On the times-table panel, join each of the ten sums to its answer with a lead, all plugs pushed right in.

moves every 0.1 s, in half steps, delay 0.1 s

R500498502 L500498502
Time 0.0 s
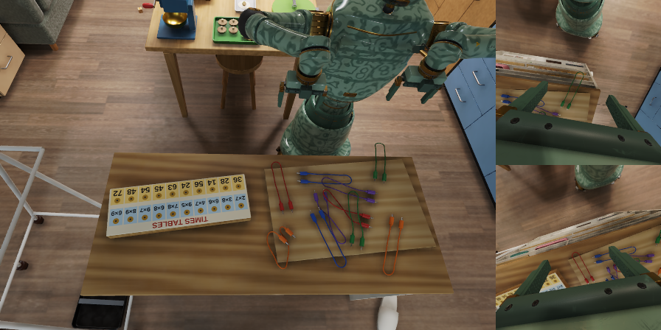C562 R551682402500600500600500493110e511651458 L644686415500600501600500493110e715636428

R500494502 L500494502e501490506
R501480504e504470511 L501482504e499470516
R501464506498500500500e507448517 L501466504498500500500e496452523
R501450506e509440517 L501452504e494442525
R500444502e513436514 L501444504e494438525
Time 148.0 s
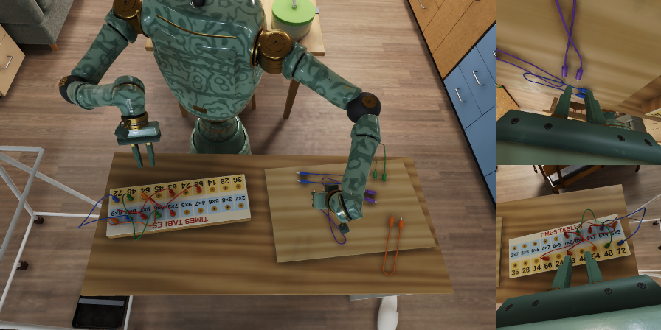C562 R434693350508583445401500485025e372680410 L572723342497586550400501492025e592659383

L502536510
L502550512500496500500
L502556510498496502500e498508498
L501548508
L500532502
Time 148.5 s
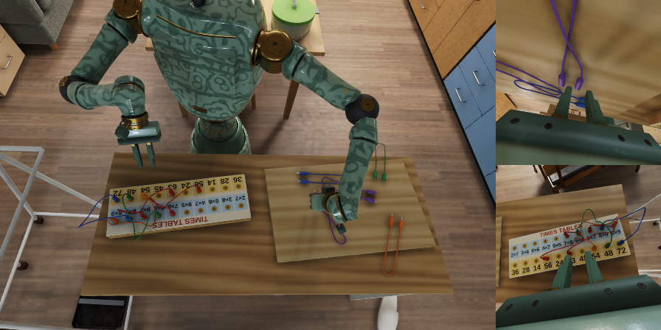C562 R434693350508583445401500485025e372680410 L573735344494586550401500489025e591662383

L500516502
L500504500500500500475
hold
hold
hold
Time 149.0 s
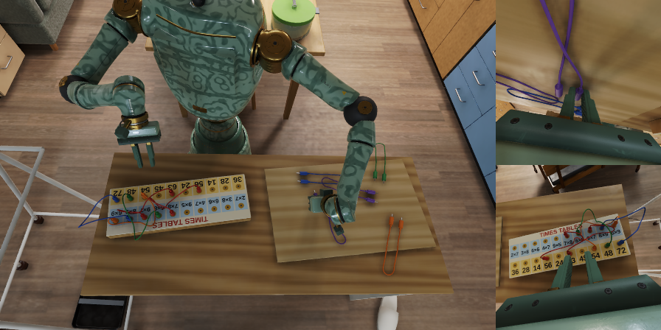C562 R434693350508583445401500485025e372680410 L573738344494586550401500489013e590663382

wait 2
R500498500500500500520 L500498502
L500488502
L500472502
L500446502498500500500
L500422500494502499500
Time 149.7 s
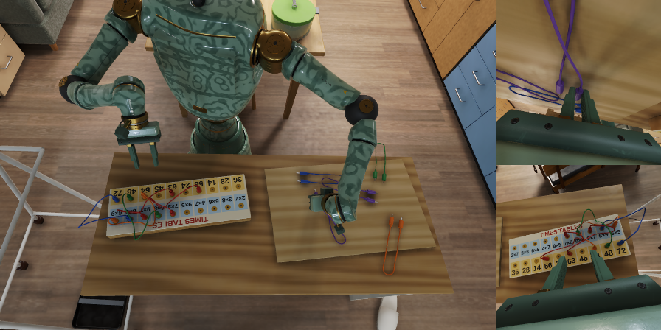C562 R434693350508583445401500485045e372679410 L573734345494587550401500489013e592660384

L498398502487508498500
L498382502482514499500
L500376502471518499500
L498374500464524501500
L490372492456528502500
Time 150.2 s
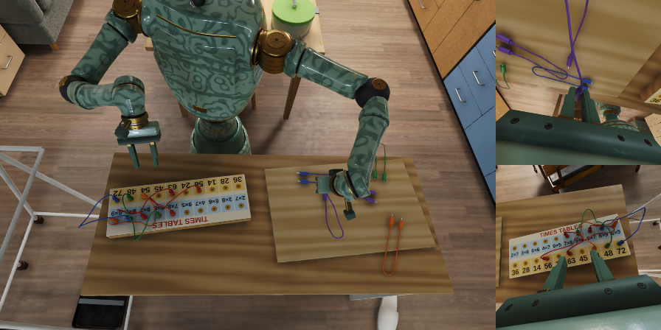C562 R434693350508583445401500485045e372679410 L573704344500595531400499501013e600652396

L483374483450532505500
L470374469449534509500
L458372457447534512500
L443372445448534516500
L430372438449534519500
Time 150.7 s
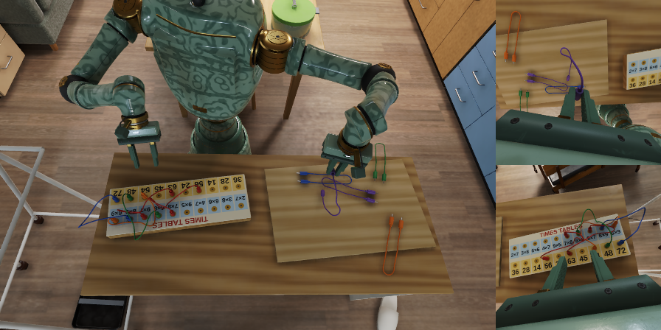C562 R434693350508583445401500486045e372679410 L566672338496599488404500529013e601649400

L414372430449534523500
L400374429450534527500
L386388431453536531500e467482451
L374406435453536533500
L373434448459534532500
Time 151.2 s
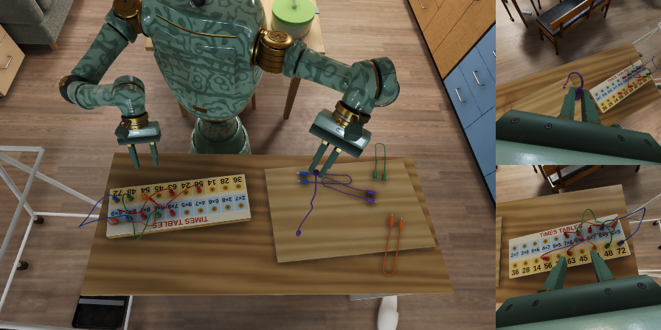C562 R434693350508583445401500486045e372679410 L538637318461578450421500561013e592644384

R502500502 L373460462467534530500
R515506495492500499500 L376480476477534529500
R530512488483500497500 L380494487484536523500
R546520484477500496500e535552502 L387498496489536516500
R557524479471500497500 L393498505494534509500e453504456
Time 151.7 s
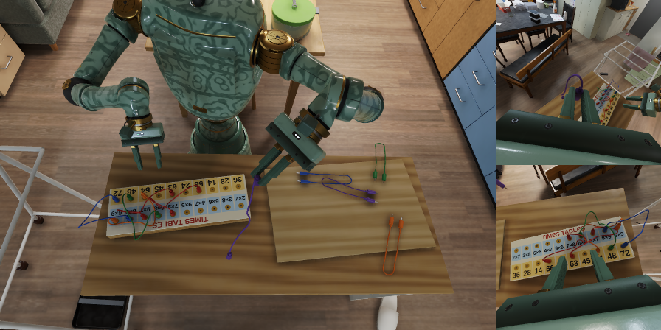C562 R439695348509578438401500486045e377686410 L505629311429553453445500583013e582648373

R561526479469500495500 L402500512499534504500
R561524479469498495500 L414498518498534502500
R561524479469498495500 L422500520500534500500
R559524479469500495500 L431500521500534500500
R548520483473500497500 L440498519500532502500
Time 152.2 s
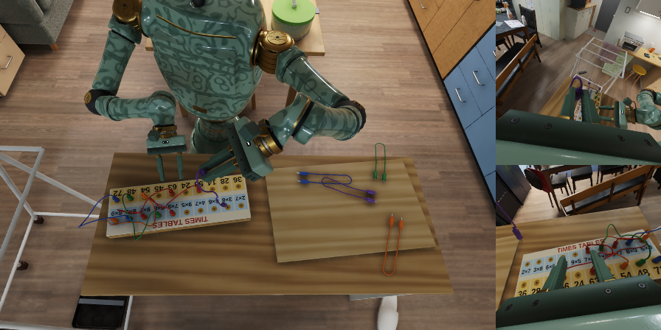C562 R455702342512558419401500486045e387697412 L480629315416550478474500597013e568647362

R535512490479498498500 L451498519500528500500
R520506496489498498500 L462498517500522500500
L470500514500518500500
L479500510500512500500
L487498506498508500500
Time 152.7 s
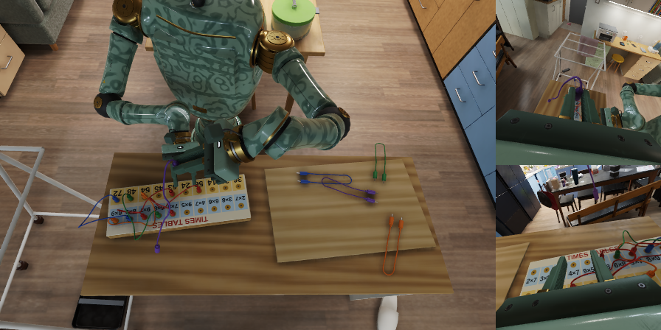C562 R462704339513547413401500485045e390699412 L469629319414550498497500600013e559646358

L495498505
hold
hold
hold
hold
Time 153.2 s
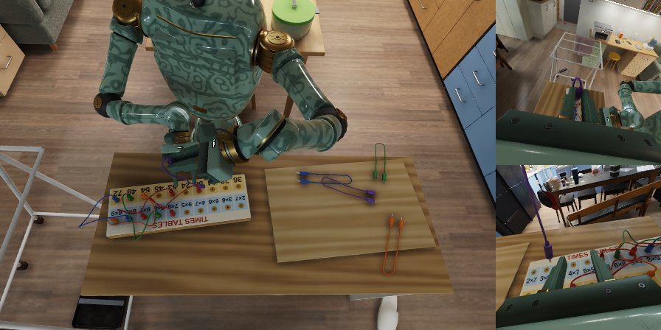C562 R462705339513547413401500485045e390699412 L468629319413550499500501600013e559646357

hold
hold
hold
hold
hold
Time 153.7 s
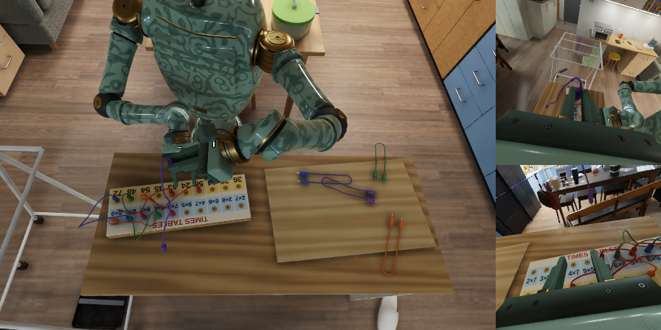C562 R462705339513547413401500485045e390699412 L468629319413550499499500600013e559646357

hold
hold
hold
hold
hold
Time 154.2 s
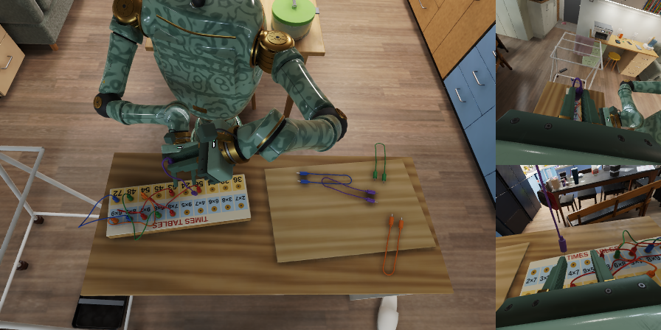C562 R462705339513547413401500485045e390699412 L468629319413550499499500600013e559646357

hold
hold
hold
hold
hold
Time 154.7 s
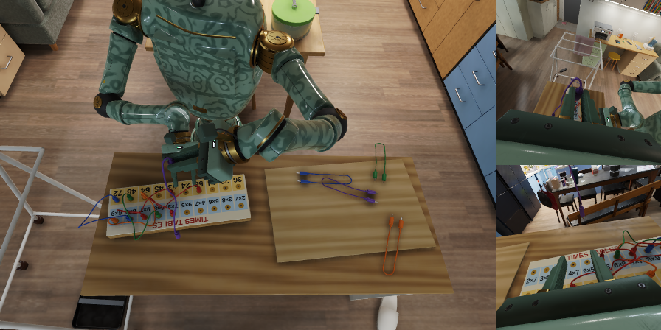C562 R462705339513547413401500485045e390699412 L468629319413550499499500600013e559646357

hold
hold
hold
hold
hold
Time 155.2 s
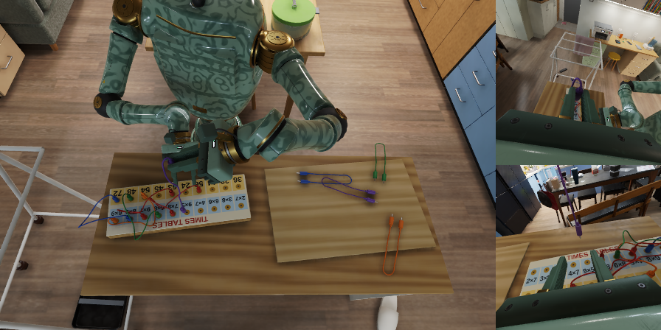C562 R462705339513547413401500485045e390699412 L468629319413550499499501600013e559646357

hold
hold
hold
hold
hold
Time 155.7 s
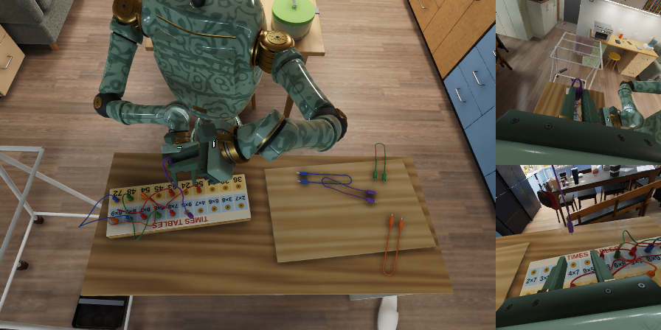C562 R462705339513547413401500485045e390699412 L468629319413550499499501600013e559646357

hold
hold
hold
hold
hold
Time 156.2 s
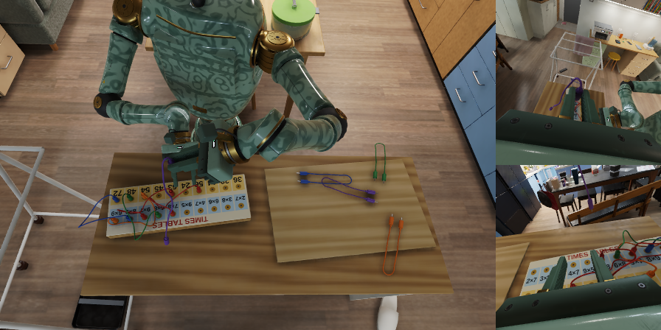C562 R462705339513547413401500485045e390699412 L468629319413550499499501600013e559646357

hold
hold
hold
hold
hold
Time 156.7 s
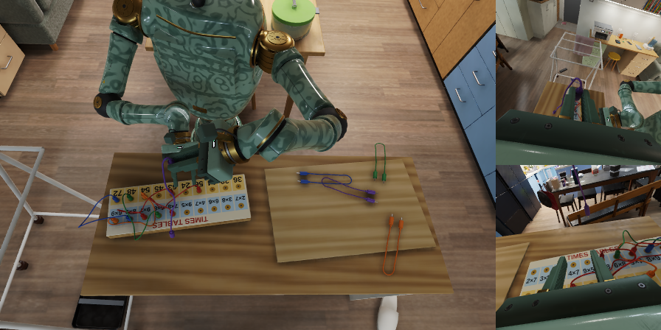C562 R462705339513547413401500485045e390699412 L468629319413550499499501600013e559646357

hold
hold
hold
hold
hold
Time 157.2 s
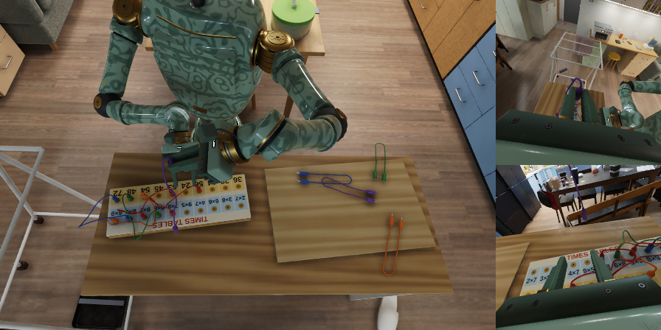C562 R462705339513547413401500485045e390699412 L468629319413550499499501600013e559646357

hold
hold
hold
hold
hold
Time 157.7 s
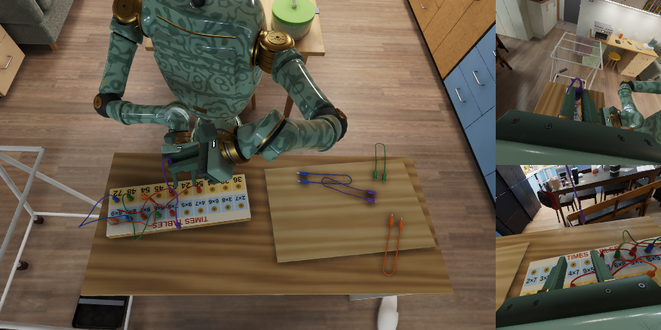C562 R462705339513547413401500485045e390699412 L468629319413550499499501600013e559646357

hold
hold
hold
hold
hold
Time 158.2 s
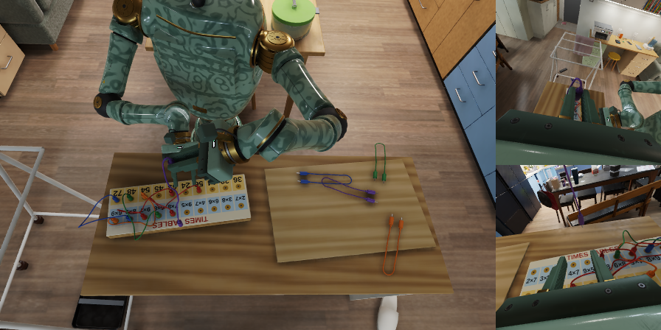C562 R462705339513547413401500485045e390699412 L468629319413550499499501600013e559646357

hold
hold
hold
hold
hold
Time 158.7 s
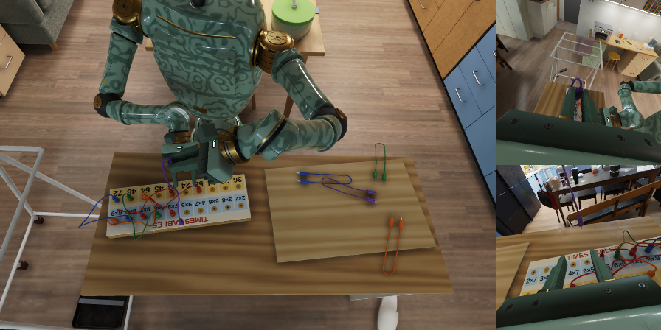C562 R462705339513547413401500485045e390699412 L468629319413550499499501600013e559646357

hold
hold
hold
hold
hold
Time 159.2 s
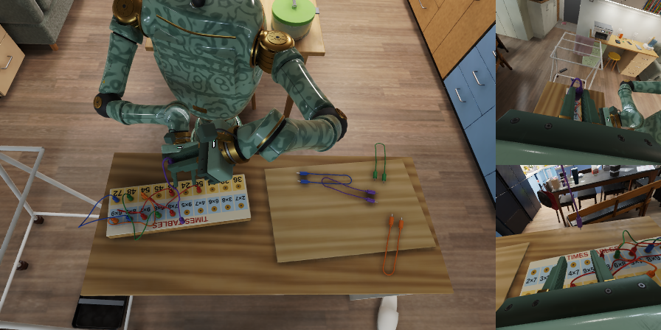C562 R462705339513547413401500485045e390699412 L468629319413550499499501600013e559646357

hold
hold
hold
hold
hold
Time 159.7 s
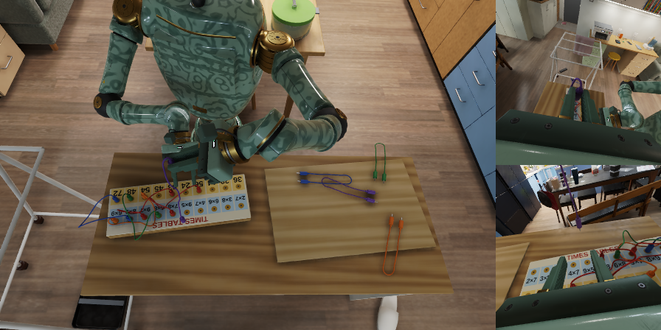C562 R462705339513547413401500485045e390699412 L468629319413550499499501600013e559646357

hold
hold
hold
hold
R499496482
R501492459
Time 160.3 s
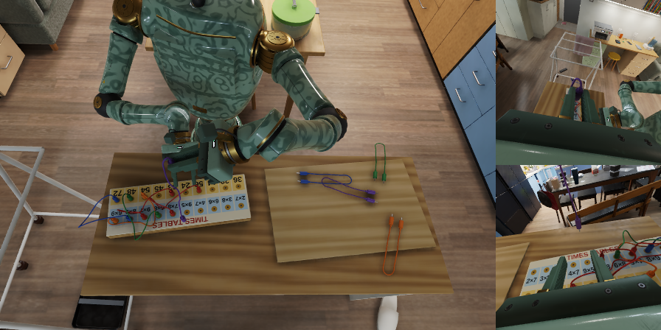C562 R462705339513547413401500485045e390698411 L468629319413550499499501600013e559646357

R500486435498502500500
R502482418
R504488412498500498500
R505498418
R503508436
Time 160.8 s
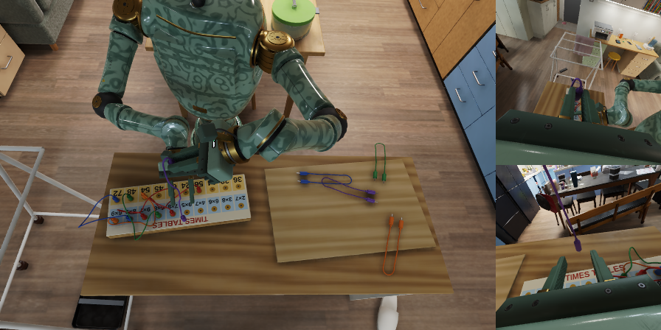C562 R462702318512546412401500486045e396689403 L468629319413550499499501600013e559646357

R503512461500500500460
R503508483500500500460
R502502498498500500467
hold
hold
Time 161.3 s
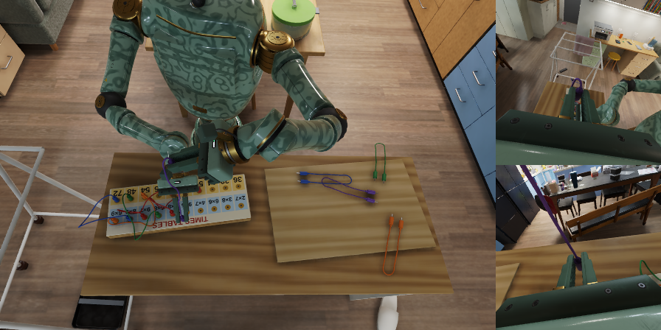C562 R463704311512546412401500486013e398687402 L468629319413550499499501600013e559646357

hold
R498500502 L500502500
R486498515 L497516496
R471498530502500500500 L494532491
R452498547 L489552486
R436496564 L487572482
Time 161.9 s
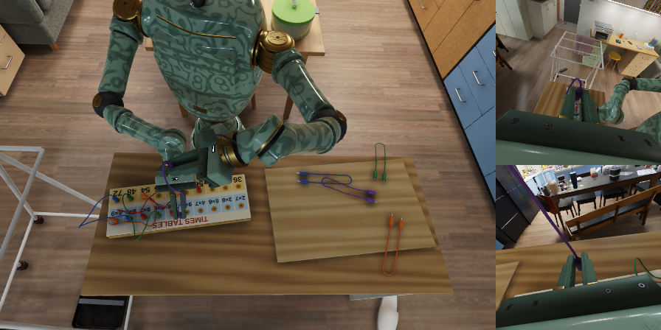C562 R459704315512546412401500486013e390690405 L467635318413550499500501600013e559650357

R424496577 L484592477502500500500
R418498584 L481608471
R423522579502500500500 L478618469
R436550564 L480620467
R464568537 L480620467
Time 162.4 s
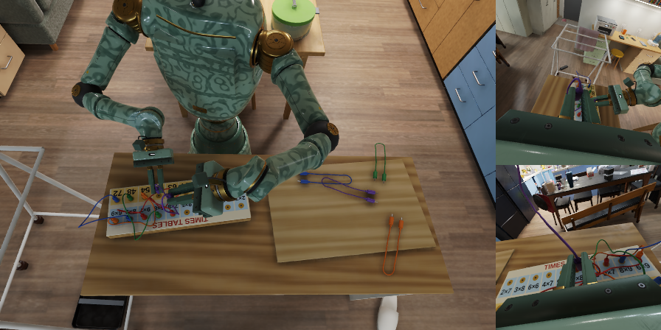C562 R438707336513547412401500486013e368694423 L462663310413550500500500600013e557665357

R490572512 L482612469
R500562502 L485598472
R500542502 L488578478
R498520502 L492554487
R500504502 L495536493
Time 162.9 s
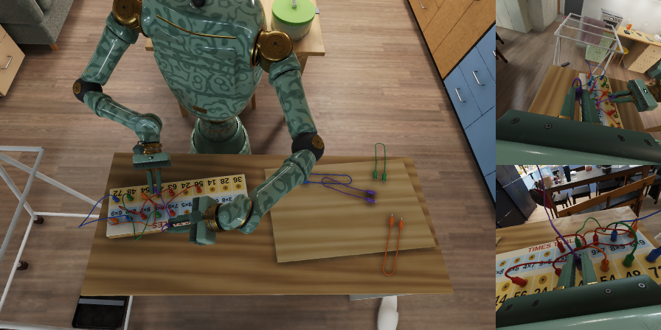C562 R435722339512547412401500486013e368700428 L457690303413550500500499600013e550675358

L497520496
hold
hold
hold
hold
hold
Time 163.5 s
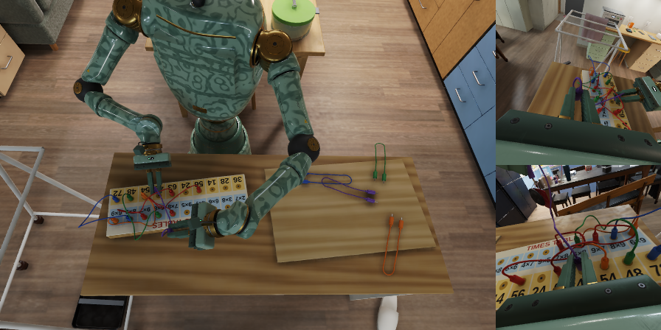C562 R435723339512547412401500486013e368700428 L457694302413550500500500600013e550676358

R500500498498500500500
R499502494
R499506496498500498500
R500508500
R500510502
R500510502
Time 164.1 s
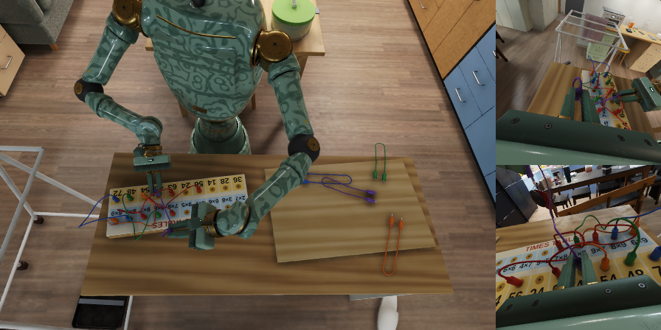C562 R435724338513545412401501486013e369700428 L457694302413550500500500600013e550676358

R502510502
R500512500
R500514500
R500516500
R500516500
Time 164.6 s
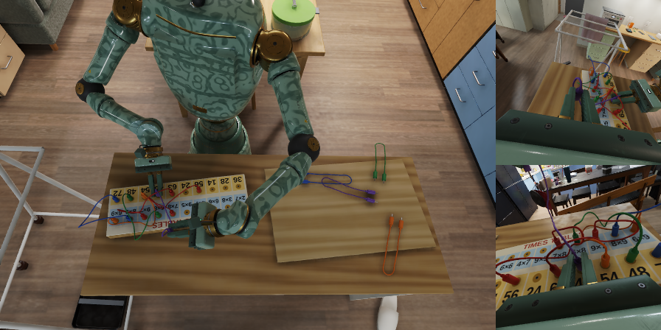C562 R435726338513545411401501486013e369701429 L457694302413550500500500600013e550676358

R500518500
R500522500 L500500498
R500526500
R500524500
R500528500504500501500
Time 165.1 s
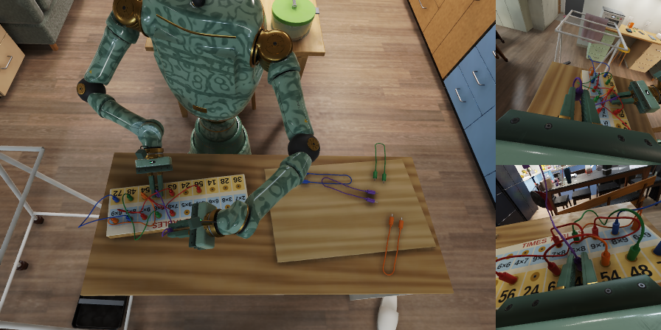C562 R435728338513544411401501486013e370702430 L457694302413550500500500600013e549676358

R500530500
R500530500
hold
hold
R500514500
R500504500506500501513
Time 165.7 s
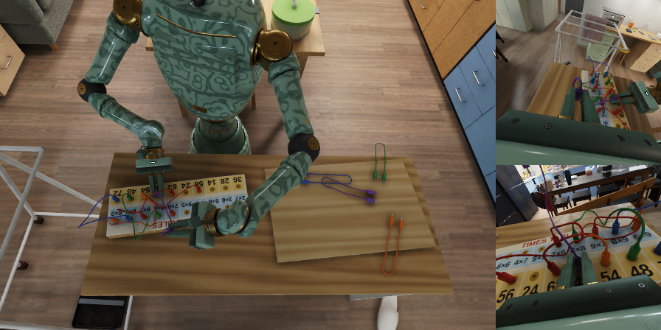C562 R435728338513543411401500486013e370702430 L457694302413550500500500600013e549676358

R500500500
hold
hold
R501496504 L500502500
R499488516 L497516496
